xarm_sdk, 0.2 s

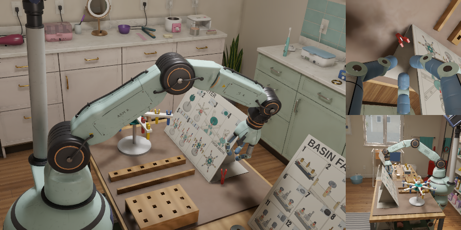R 580 -46 162, -16 26 -95, -2 96 27, 22, tips 0 -19 147, 16 10 147, -16 10 147. Base. Camera -153 -908 910, 41 77 -48, 89 -44 6
arm.set_servo_cartesian([580.3, -46.2, 162.4, 164.3, -8.7, -176.3])
arm.set_gripper_position(131)
arm.move_thumb(0.0, -18.8, 146.7)
arm.move_index(16.4, 9.7, 147.0)
arm.move_middle(-16.3, 9.7, 146.8)
base.move(0.0, 0.0, 0.0)

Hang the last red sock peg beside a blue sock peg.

arm.set_servo_cartesian([562.1, -43.3, 160.4, 165.7, -8.1, -179.8])
arm.set_gripper_position(132)
arm.move_thumb(0.0, -18.2, 146.8)
arm.move_index(15.9, 9.1, 147.1)
arm.move_middle(-16.4, 9.7, 146.7)
base.move(0.0, 0.2, 0.0)
